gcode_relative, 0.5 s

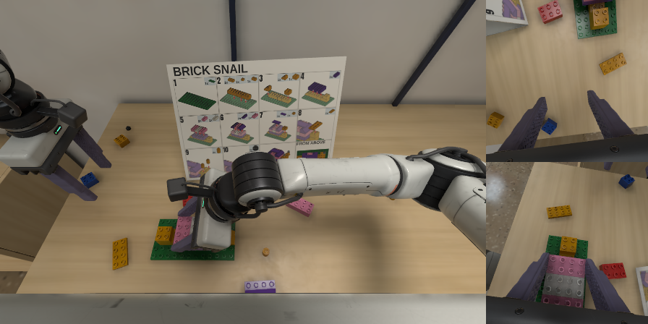R 287 131 71, 0 58 -82, 100 0 0, 62. L 379 319 129, 0 0 -100, -100 0 0, 71. Base. Head 0 54. Camera 142 -1 523, 58 0 -81, 0 -100 0

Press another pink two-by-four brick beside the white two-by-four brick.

T1 G91 G1 X0.0 Y-0.3 Z6.8 A-0.1 B0.3 C0.0 S72.2
